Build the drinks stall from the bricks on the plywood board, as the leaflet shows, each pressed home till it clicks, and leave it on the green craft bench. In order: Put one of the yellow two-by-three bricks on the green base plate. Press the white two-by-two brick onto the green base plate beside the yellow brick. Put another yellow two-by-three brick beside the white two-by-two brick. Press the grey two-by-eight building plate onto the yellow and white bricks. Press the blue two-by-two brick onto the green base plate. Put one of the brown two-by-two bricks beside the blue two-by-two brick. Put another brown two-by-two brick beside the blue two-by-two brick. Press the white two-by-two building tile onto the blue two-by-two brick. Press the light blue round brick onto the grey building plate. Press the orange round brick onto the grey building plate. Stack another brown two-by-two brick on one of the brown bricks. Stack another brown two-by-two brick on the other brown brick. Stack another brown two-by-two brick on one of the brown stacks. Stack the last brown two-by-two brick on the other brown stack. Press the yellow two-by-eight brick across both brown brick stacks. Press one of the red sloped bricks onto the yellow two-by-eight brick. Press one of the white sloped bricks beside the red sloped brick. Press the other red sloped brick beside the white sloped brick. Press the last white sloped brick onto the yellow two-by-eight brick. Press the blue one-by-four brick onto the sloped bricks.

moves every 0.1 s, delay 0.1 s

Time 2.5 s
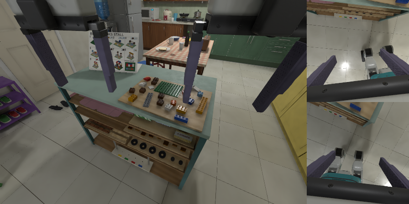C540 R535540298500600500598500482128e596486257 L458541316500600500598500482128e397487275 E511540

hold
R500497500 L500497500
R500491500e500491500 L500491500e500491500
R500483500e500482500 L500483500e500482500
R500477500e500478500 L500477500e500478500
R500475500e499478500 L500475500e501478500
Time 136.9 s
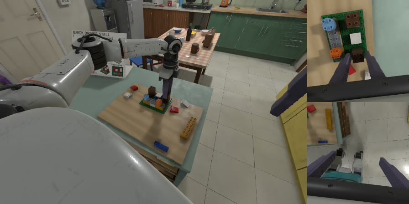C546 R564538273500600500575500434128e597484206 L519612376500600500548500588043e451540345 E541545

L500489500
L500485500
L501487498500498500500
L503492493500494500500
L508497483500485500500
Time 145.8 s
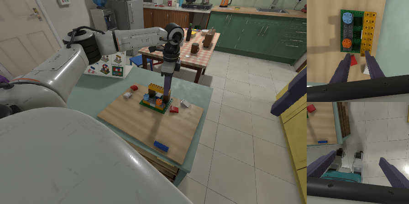C546 R564538273500600500575500434128e597484206 L519601368500600500525500597042e448536345 E541545

L515510480500490499500e509504501
L509519489499494499500
L504529496499497500500
L501535499
L500528500
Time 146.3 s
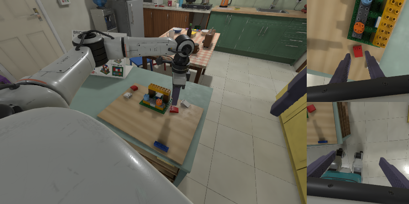C546 R564538273500600500575500434128e597484206 L526609359500600500509500600042e453538345 E541545

L500517500
L500508500
hold
hold
hold
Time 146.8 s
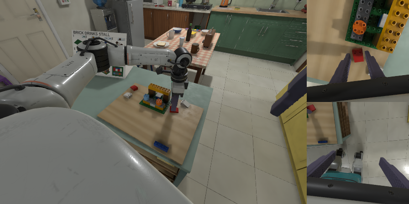C546 R564538273500600500575500434128e597484206 L526618359500600500509500600042e453542344 E541545

L500503500
L500507500
L500511500
L500511500
L500509500
L500506500
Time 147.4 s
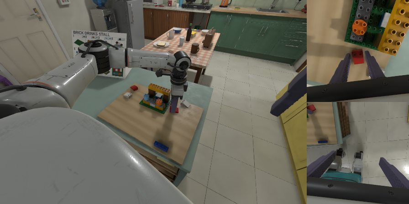C546 R564538273500600500575500434128e597484206 L526622359500600500509500600042e454544344 E541545

L500503500
hold
hold
L500500500500500500478
hold
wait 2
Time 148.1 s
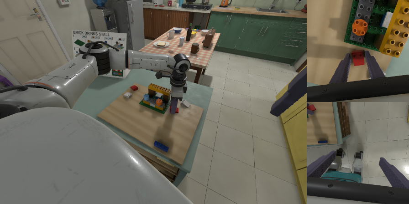C546 R564538273500600500575500434128e597484206 L526623359500600500509500600042e454545344 E541545

hold
hold
L500499500
L500494500
L500486500
L500473501500501500500
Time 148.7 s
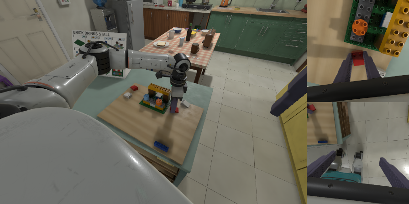C546 R564538273500600500575500434128e597484206 L526622359500600500509500600031e454544344 E541545

L498461502500503500500
L494455505500511500500
L490457510500520500500
L485468516500531501500
L480481521500539501500
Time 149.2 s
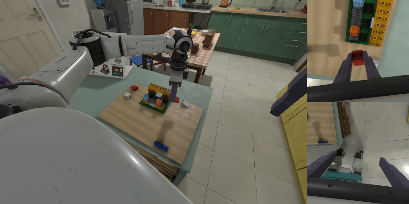C546 R564538273500600500575500434128e597484206 L524602361501600500525500597031e450536345 E541545

L478493522499543500500
L478498523500545500500e487495499
L477500524500546500500e488496499
L477500524501546500500
L478501523501546500500
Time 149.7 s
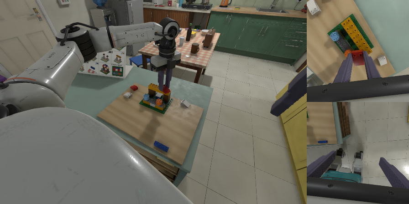C546 R564538273500600500575500434128e597484206 L512597373500600500587500549031e443534344 E541545

L478502523501545501500
L479503522500543501500
L480504520500540501500
L485505516500531500500
L490504511501521500500
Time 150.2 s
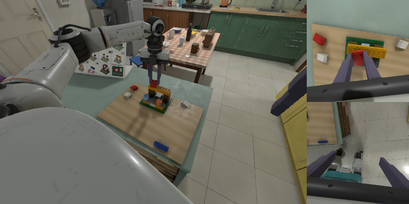C546 R564538273500600500575500434128e597483206 L500599386500600500593500464031e438535343 E541545

L495503505501511500500
hold
L500501500
hold
hold
L501503500
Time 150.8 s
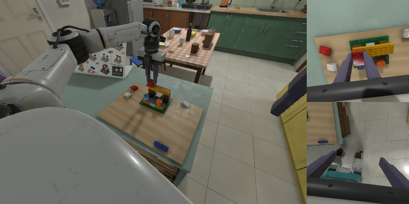C546 R564538273500600500575500434128e597483206 L498600388500600500587500452031e438535343 E541545

L501506500
L501505501
hold
L500500501
L499501500
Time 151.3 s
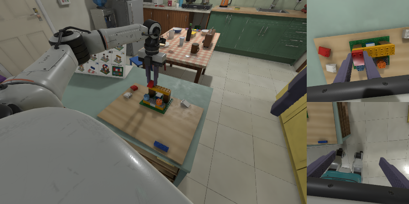C546 R564538273500600500575500434128e597484206 L498602389500600500588500452031e438536344 E541545

L499504500
L500507500
L500510500
L500512500
L500510500
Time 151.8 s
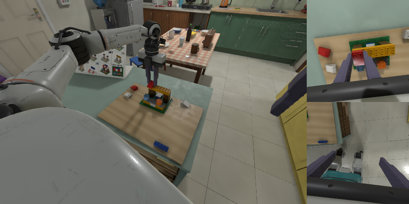C546 R564538273500600500575500434128e597484206 L498602389500600501588500452031e438537344 E541545

L500509500
L500505500
L500501500
hold
hold
L500500500
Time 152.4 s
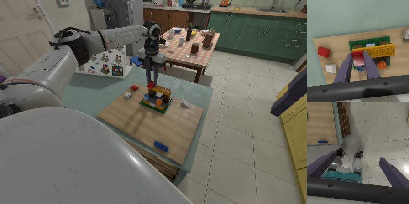C546 R564538273500600500575500434128e597484206 L498602389500600500588500452031e438536344 E541545

hold
L500500500499500500528
hold
hold
hold
hold
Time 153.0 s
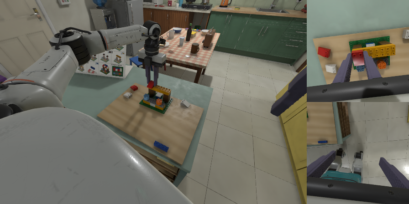C546 R564538273500600500575500434128e597483206 L498602389500600500588500452043e438536344 E541545

hold
hold
L500496500
L500492500
L501487499
L502485499500497500500
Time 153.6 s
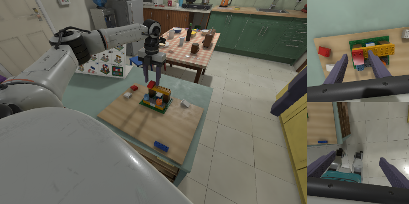C546 R564538273500600500575500434128e597483206 L498601389500600500588500452059e438536343 E541545

L506488498500489500500
L511494496500480500500
L518499493500470500500
L522500491500461500500
L524500490500457500500e517497502
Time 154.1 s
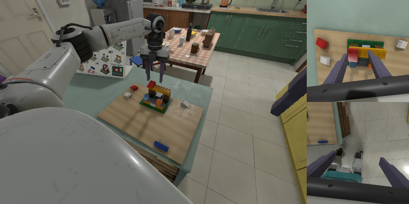C546 R564538273500600500575500434128e597483206 L503596387500600500598500479059e442534344 E541545

L524500490500456500500e516495501
L525500490500455500500
L525500491500455500500
L525501491500455500500
L525502490500455500500
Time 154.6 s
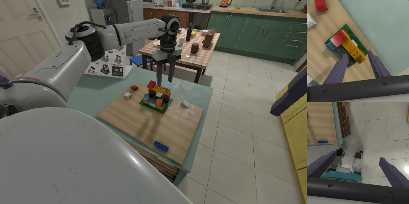C546 R564538273500600500575500434128e597483206 L516596381500600500581500558059e451533345 E541545

L525506490500455500500
L525511490501455499500
L525516490501455499500
L525519490500456500500
L525520490500456500500
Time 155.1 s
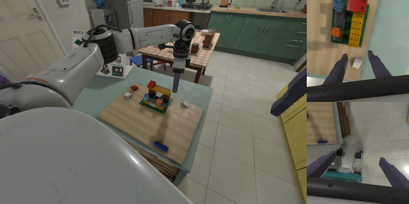C546 R564538273500600500575500434128e597484206 L530601376500600500510500599059e462535344 E541545

L525521490500455500500
L524520491501457499500
L521520492501461499500
L516519494500470500500
L511518496500480500500
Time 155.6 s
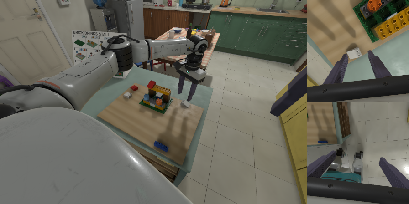C546 R564538273500600500575500434128e597483206 L543612371500600500435500576059e474540341 E541545

L506512498501490499500
L502507499
L500503500500500500500
hold
hold
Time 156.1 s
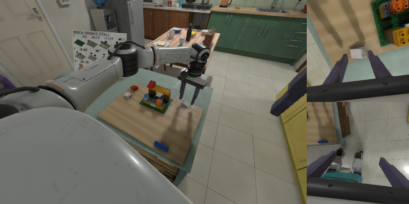C546 R564538273500600500575500434128e597484206 L546618370500600500422500562059e478543340 E541545

hold
L500504500
L500509500
L500514500
L500515500
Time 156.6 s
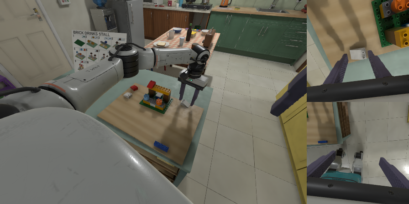C546 R564538273500600500575500434128e597484206 L546620370500600500422500563059e478544340 E541545

L500512500
L500508500
hold
hold
hold
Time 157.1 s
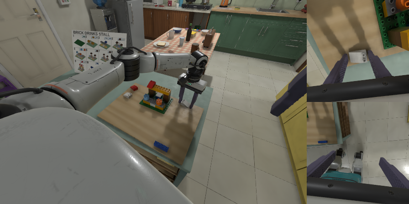C546 R564538273500600500575500434128e597484206 L546625370500600500422500563059e478547339 E541545

L500500501500500500477
hold
hold
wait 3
L500497500
L500491500
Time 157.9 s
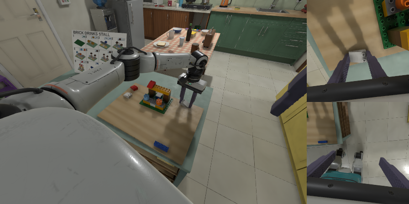C546 R564538273500600500575500434128e597484206 L546625370500600500422500563047e479547339 E541545

L498480500500502500500
L494466501500506500500
L485456505500514500500
L474454508500525500500
L464462511499534500500
